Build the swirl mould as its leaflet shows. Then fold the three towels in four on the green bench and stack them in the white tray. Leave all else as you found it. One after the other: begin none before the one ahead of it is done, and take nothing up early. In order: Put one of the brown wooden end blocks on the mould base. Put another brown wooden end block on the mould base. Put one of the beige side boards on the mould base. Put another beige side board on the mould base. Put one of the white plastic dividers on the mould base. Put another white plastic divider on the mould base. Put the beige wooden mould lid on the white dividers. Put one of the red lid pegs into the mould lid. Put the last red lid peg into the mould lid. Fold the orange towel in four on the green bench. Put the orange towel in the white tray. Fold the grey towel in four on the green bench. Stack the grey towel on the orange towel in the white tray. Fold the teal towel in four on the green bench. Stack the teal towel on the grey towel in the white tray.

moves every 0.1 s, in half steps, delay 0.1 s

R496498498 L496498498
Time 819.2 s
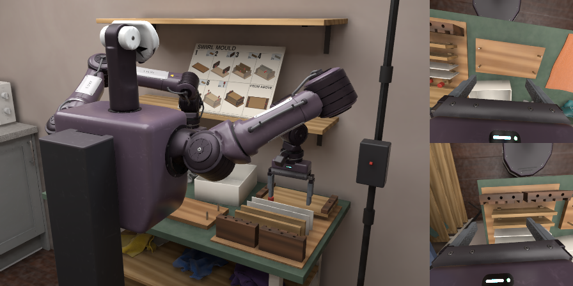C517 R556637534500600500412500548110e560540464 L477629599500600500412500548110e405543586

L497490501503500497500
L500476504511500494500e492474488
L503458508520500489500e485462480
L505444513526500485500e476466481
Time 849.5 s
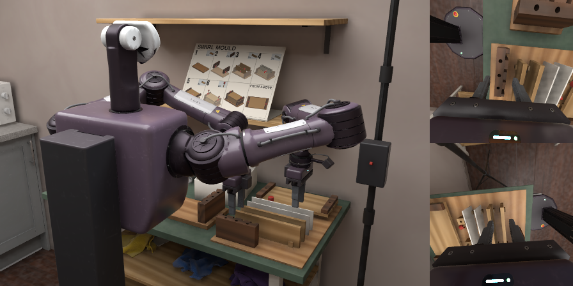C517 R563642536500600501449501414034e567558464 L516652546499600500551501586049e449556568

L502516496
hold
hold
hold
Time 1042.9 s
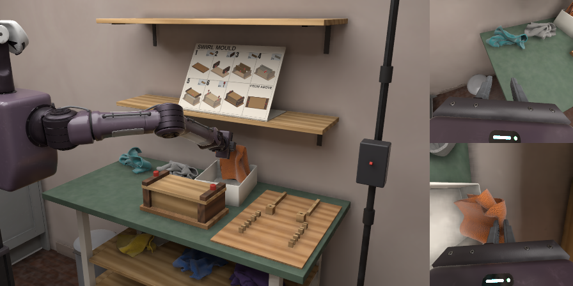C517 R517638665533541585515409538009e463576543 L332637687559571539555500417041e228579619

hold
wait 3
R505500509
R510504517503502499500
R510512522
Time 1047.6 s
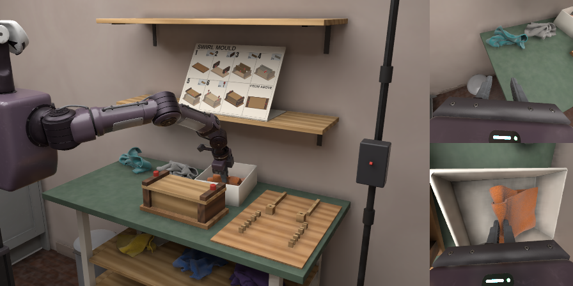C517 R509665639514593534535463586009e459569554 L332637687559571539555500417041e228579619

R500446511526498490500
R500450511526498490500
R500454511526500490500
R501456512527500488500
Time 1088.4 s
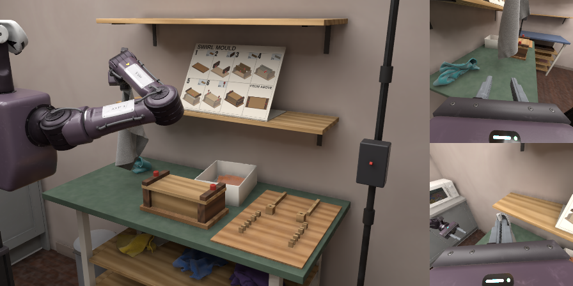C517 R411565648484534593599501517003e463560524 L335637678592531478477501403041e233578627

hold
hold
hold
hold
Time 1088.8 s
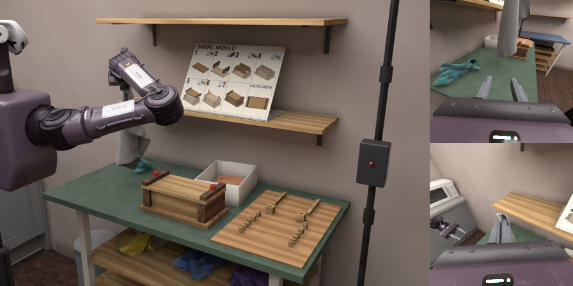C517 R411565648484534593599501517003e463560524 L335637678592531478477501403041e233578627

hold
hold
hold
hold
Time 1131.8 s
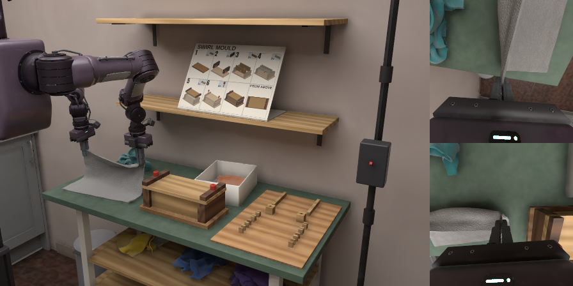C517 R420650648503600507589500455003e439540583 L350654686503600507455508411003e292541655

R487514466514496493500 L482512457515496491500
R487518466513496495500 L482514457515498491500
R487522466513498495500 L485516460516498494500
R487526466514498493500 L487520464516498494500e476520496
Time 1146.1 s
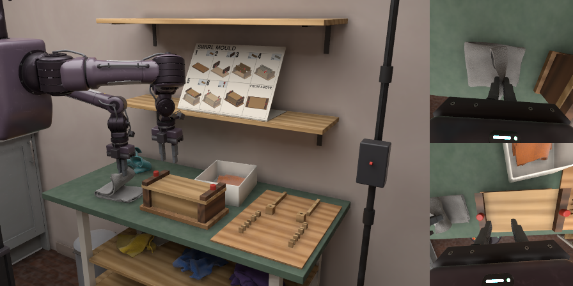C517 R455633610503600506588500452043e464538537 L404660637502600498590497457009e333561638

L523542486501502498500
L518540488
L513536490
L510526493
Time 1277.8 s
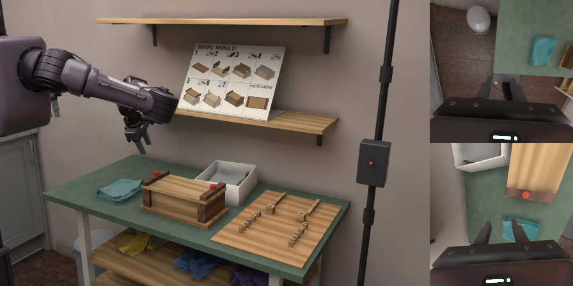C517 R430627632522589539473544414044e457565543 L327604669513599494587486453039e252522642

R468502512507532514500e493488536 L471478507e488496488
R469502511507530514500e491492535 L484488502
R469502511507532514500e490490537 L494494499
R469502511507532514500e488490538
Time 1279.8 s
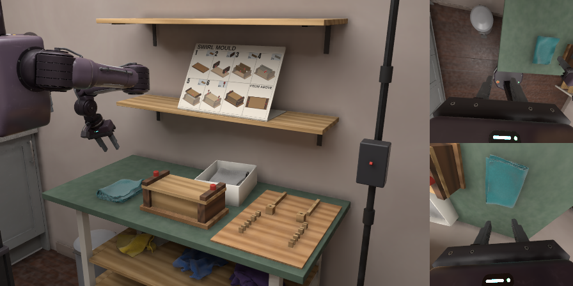C517 R391633647531588535406523524044e432551586 L320599671512599494587486453039e248521639

R467504505506528507500e457482529
R474502504506522507500
R483500504504516506500
R491500500503510503500e488520501
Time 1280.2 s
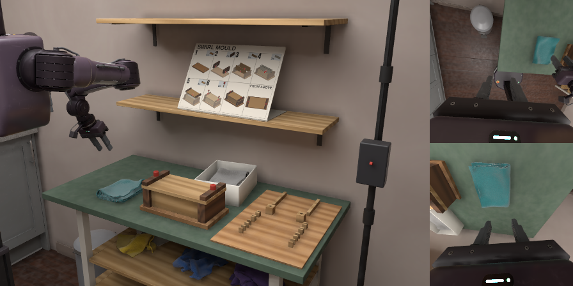C517 R384634649533589533411517543044e423549592 L319599671512599494587486453039e248521639

R497500497e494516499
hold
hold
L500498496
hold
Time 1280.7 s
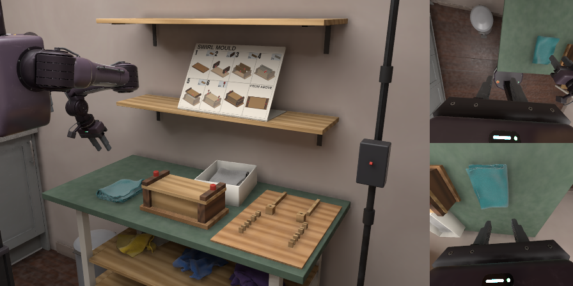C517 R384634649533589532413516546044e421551592 L320599671512599494587486453039e248521639

hold
L504496495
L505496493
R502498495 L505498493
hold
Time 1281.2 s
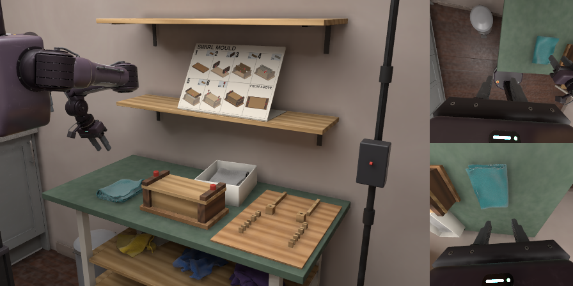C517 R384634649533589532412516546044e421551592 L320599671512599494587486453039e248521639

hold
hold
R501502498 L499500497
R501510498e497512501 L500508496e504510502
R502522496e499524502 L502522496e504524502
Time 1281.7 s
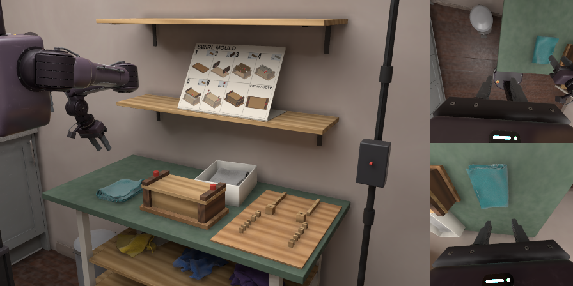C517 R384634649533589532412516546044e422551592 L320599671512599494587486453039e248521639

R502534496e500538500 L502534496e505536502
R502544496e498546499 L501544498e503542503
R502552496e496548498 L501552498e505544504
R502548496e497544501 L502548496e505542504
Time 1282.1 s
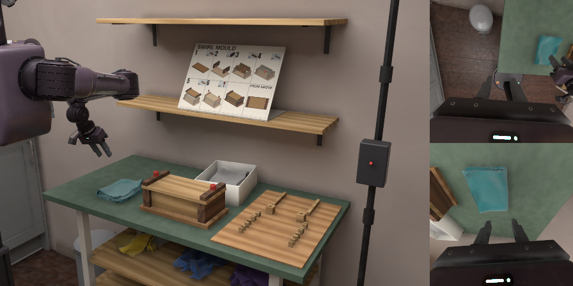C517 R384641649533589532412516546044e422559592 L320606671512599494587486453039e248528639

R499538497e497542501 L500538496e504540502
R499538497e497542501 L500538496e504542502
R500542496e497544501 L500540496e503544503
R502538496e498542499 L502538496e505540504
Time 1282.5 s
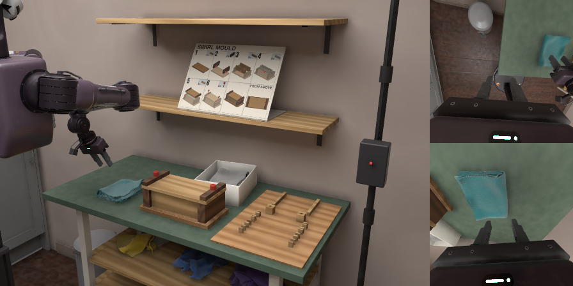C517 R384653649533589532412516546044e421569592 L320618671512599494587486453039e248538639

R501534498e498536499 L502534496e505534502
R501532498e499534502 L502532496e504532502
R501536498e499540502 L502536496e504538502
R502536496e499542502 L502536496e504542502
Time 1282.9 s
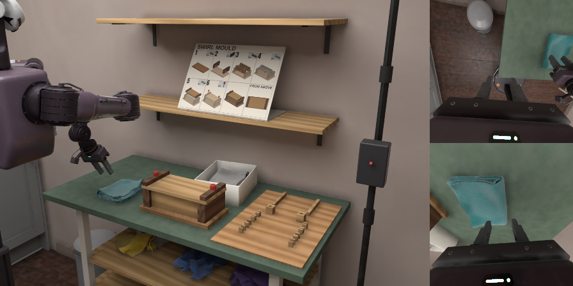C517 R384661649533589532412516546044e421577592 L320626671512599494587486453039e248547639

R502526496e500534500 L499526497e504538502
R500512496e499516502 L501512498
R500502496e497506501 L502502496
hold
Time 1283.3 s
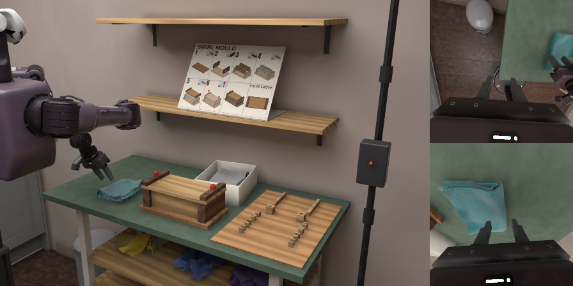C517 R384667649533589532412516546044e422584592 L320632671512599494587486453039e248554639

hold
hold
R501502498
R503506499
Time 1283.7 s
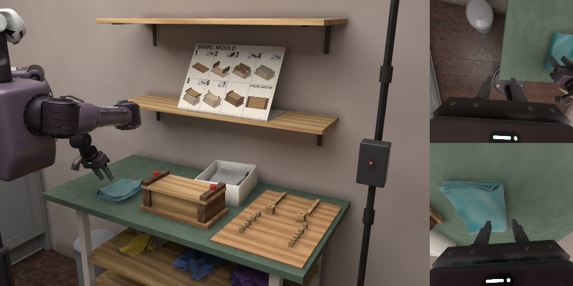C517 R384667649533589532412516546044e422584592 L320632671512599494587486453039e248554639

R505512502e497496503
R507518503e497496503
R508522506
R508524506
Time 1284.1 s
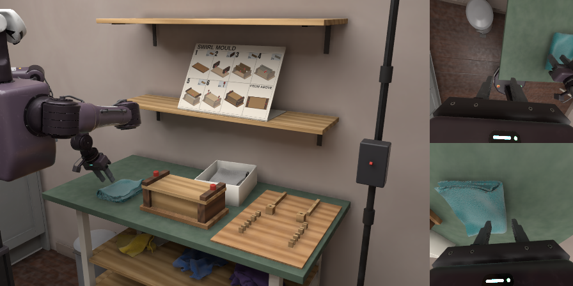C517 R384669650533589532412516546044e421584592 L320632671512599494587486453039e248554639

R510524507
R509522504
R507518503
R505512502
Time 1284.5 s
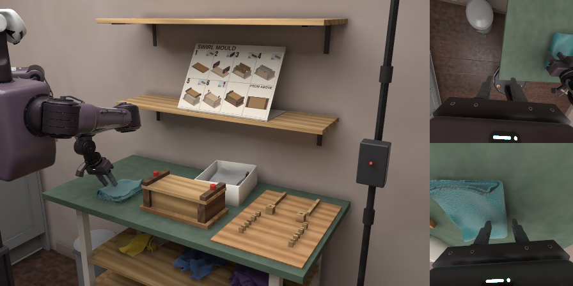C517 R386675652533589532412516546044e421586592 L320632671512599494587486453039e248554639

R502508501
R501504498
R502502496
hold
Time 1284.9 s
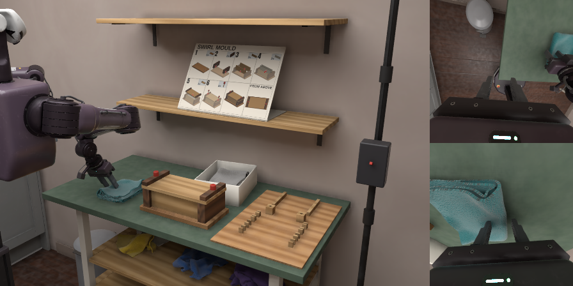C517 R387678653533589532413516546045e421587592 L320632671512599494587486453039e248554639

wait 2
R501500498
R501502498499500502500
hold
R501502498502500501497
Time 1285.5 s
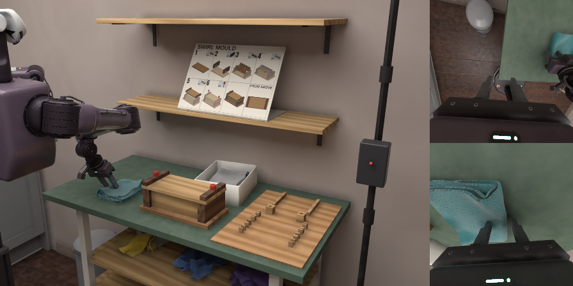C517 R387678653533589532412516546044e421588592 L320632671512599494587486453039e248554639

R502502496
R503502497500500500500
R503502497498500499493
R504500495499500497492
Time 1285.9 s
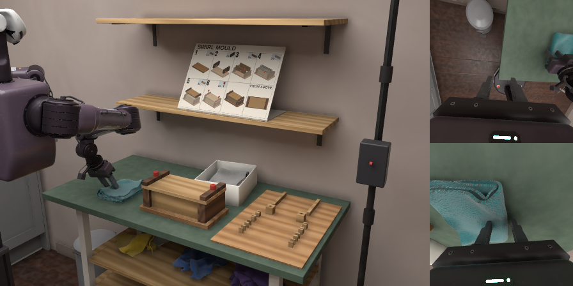C517 R388678653533589532413516546042e421588592 L320632671512599494587486453039e248554639

R504502495499500497500
R503502497499500497495
R504502495497500497500
R504502495497500497496
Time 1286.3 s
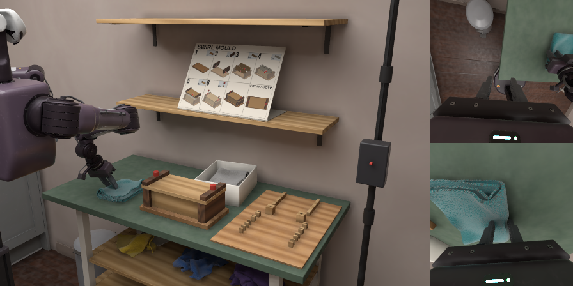C517 R388678652536588531413519546029e420588592 L320632671512599494587486453039e248554639

R507504494498500495500
R504504495498500495495
R507502494
R507502494500500500495
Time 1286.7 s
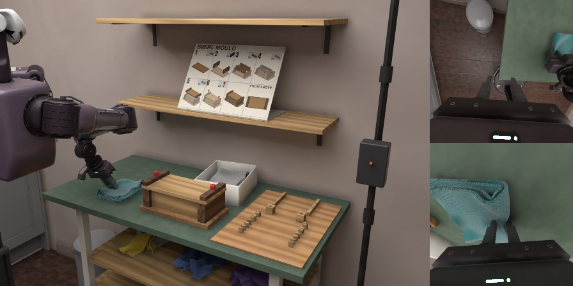C517 R389678652539587529414523545021e418588593 L320632671512599494587486453039e248554639

R507504494
R507504494500500500494
hold
R510504493498502499493
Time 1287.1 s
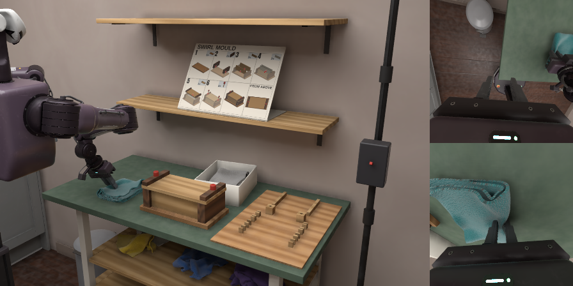C517 R390678652539587529414523545014e418588593 L320632671512599494587486453039e248554639

hold
R510506493498500499495
R510506493498500499495
R510506493498500499495
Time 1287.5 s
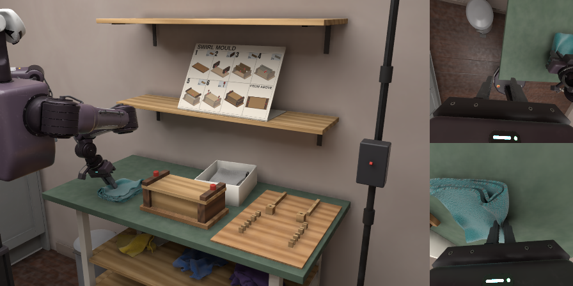C517 R390678651539588529414523545009e419588593 L320632671512599494587486453039e248554639

R509506495498500499495
R507506494
hold
hold
R512492492500502500500
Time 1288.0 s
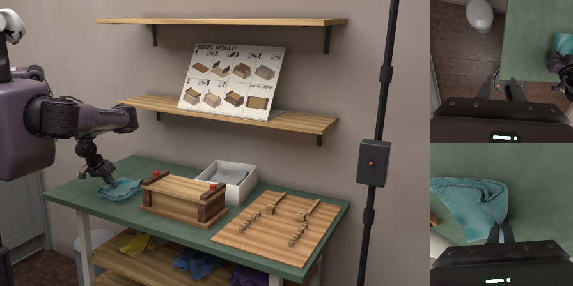C517 R390677651539588529414523545009e419587593 L320632671512599494587486453039e248554639

R518476488502502501500
R522460485504500506500
R524444484506500507500e546456485
R530442481506500507500e541438485
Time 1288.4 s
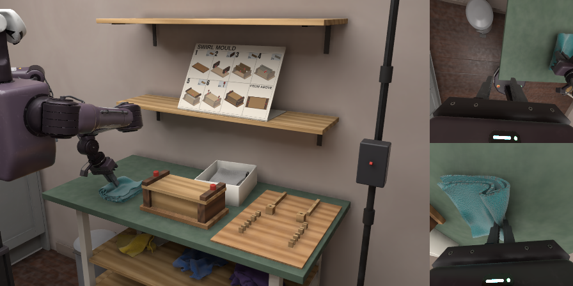C517 R393672650537588530413520546008e425585590 L321632671512599494587486453039e248554639

R535446480506500507500e546434479
R537448481506500507500e548448471
R538448482506500507500e551464463
R537446486507498510500e554472456
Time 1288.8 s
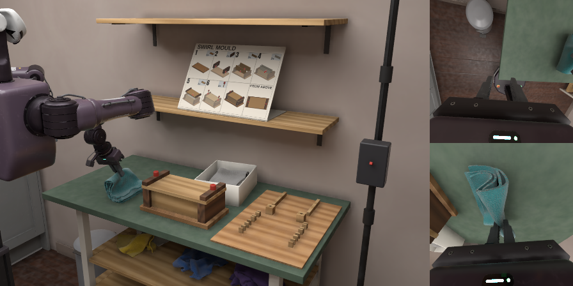C517 R399662647533588534413515546008e436571585 L320632671512599494587486453039e248554639

R537444490509498510500e551474453
R537446496509498508500
R540448504509498508500
R545456513511498505500
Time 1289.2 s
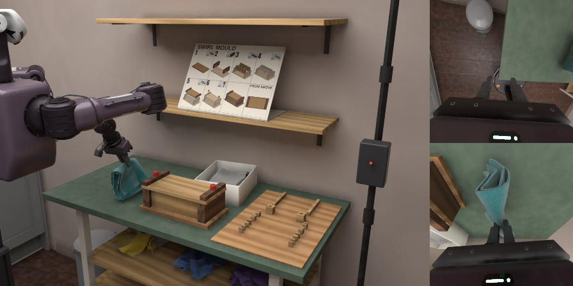C517 R409648644526588540411505546008e447565574 L320632671512599494587486453039e248554639

R549466522511496500500
R551474529510496498500
R551478533510496498500
R553484534511496496500
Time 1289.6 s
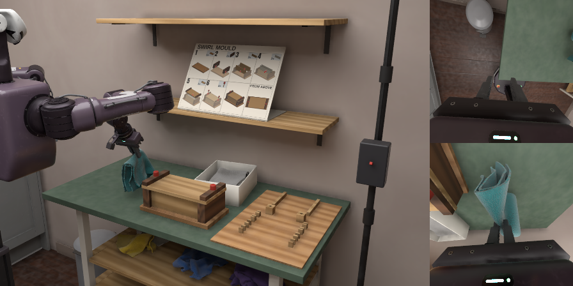C517 R419640650524585547410501544008e453563566 L320632671512599494587486453039e248554639

R555490533511498496500
R554496530510498498500
R555498529510496498500
R558498528509496495500
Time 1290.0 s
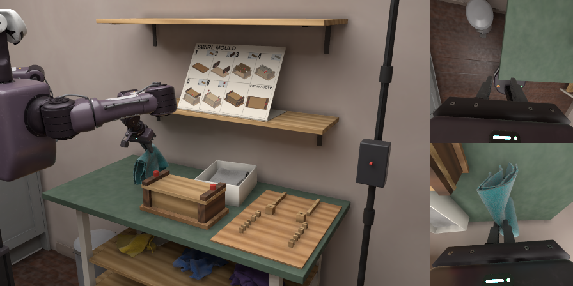C517 R431638658525581553409501542008e456564561 L320632671512599494587486453039e248554639

R559498526509496495500
R558498521510496498500
R562498518510498498500
R562500514507498499500e506502487
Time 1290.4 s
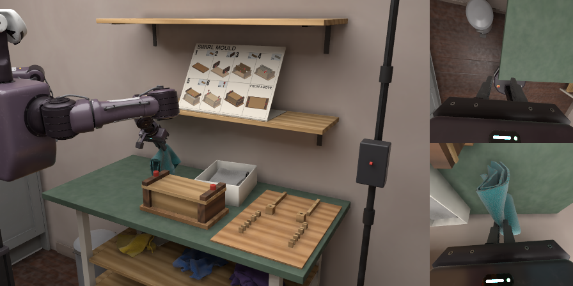C517 R444638664526577559408501539008e458566557 L320632671512599494587486453039e248554639

R564502508504498500500e505498489
R564500504504498500500
R564502499505498498500
R562504492
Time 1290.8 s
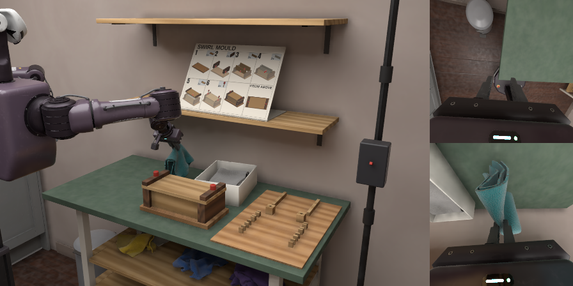C517 R459639667526574562408500539008e460567553 L320632671512599494587486453039e248554639

R563502486
R556502483
R547500483
R534500487503498499500
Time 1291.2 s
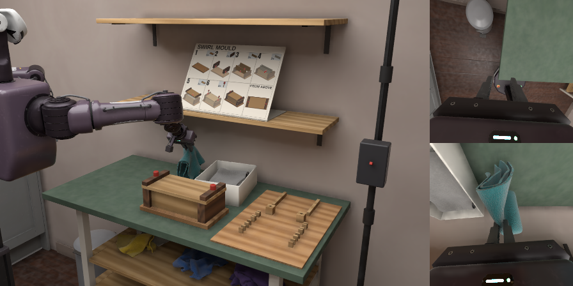C517 R473640665526573563408501538008e462568548 L321632671512599494587486453039e248554639

R522500490e502498496
R510500491
hold
R499498497
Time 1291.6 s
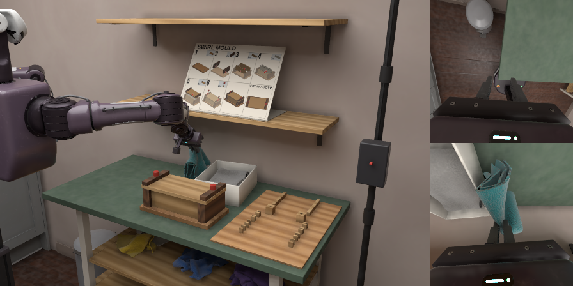C517 R478640663526572564407501538008e463568546 L321632671512599494587486453039e248554639

hold
hold
hold
R496498498
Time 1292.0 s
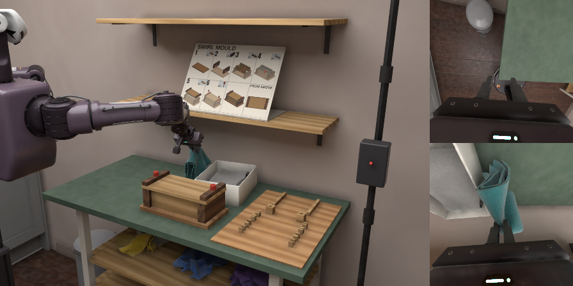C517 R479640663526572564407501538008e463568546 L321632671512599494587486453039e248554639

hold
hold
hold
hold
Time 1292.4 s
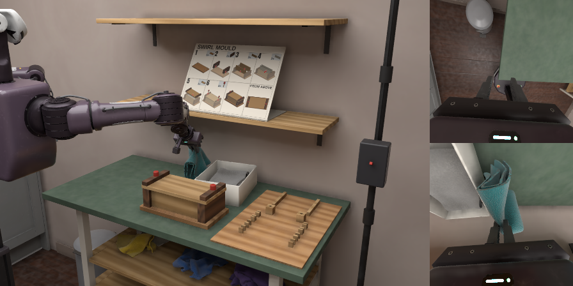C517 R478640663526572564407501538008e462568546 L321632671512599494587486453039e248554639

hold
hold
hold
R507498494
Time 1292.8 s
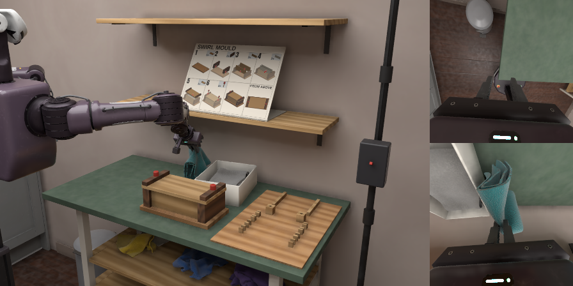C517 R478640663526572564407501538008e462568546 L321632671512599494587486453039e248554639

R516496489499500502500
R524496484
R530496481
R533496480499498502500
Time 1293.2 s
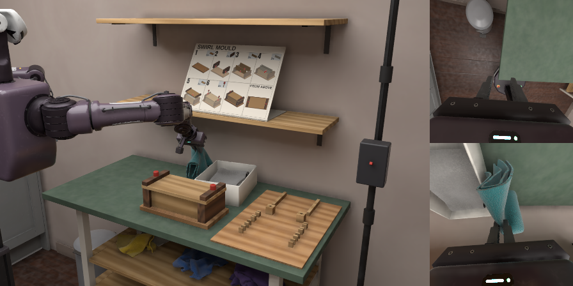C517 R483640661526573563407500538008e463568545 L320632671512599494587486453039e248554639

R533498480
R533500480497500501500
R530502481496500498500
R531504483496500498500
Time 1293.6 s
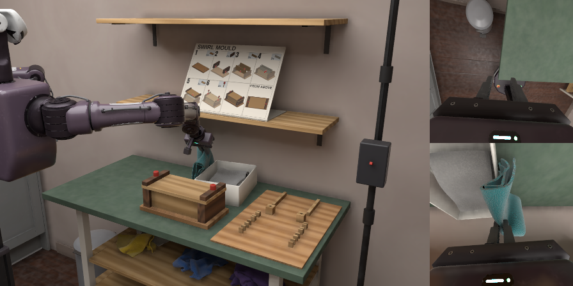C517 R489640658525574562407500537008e464568541 L321632671512599494587486453039e248554639

R531508483496500498500e499496513
R531510483496500498500
R531510485496500498500
R531514485495500498500
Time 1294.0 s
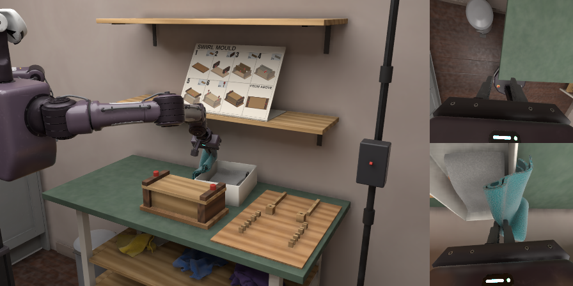C517 R497643654526576560407502538008e464568541 L321632671512599494587486453039e248554639

R531516485495500498500
R528516486495500498500
R528516486495500498500
R530516487495500498500
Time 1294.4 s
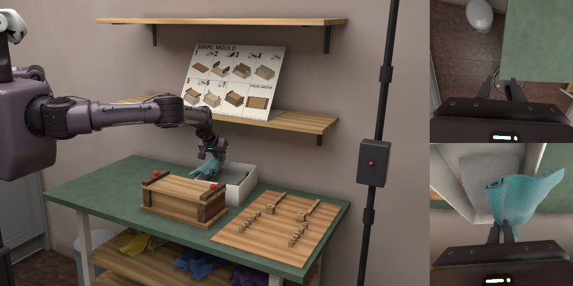C517 R504646652527578557407505538008e463569543 L321632671512599494587486453039e248554639

R529518489495500496500
R525516489495500496500
R520512489495500496500
R515508491
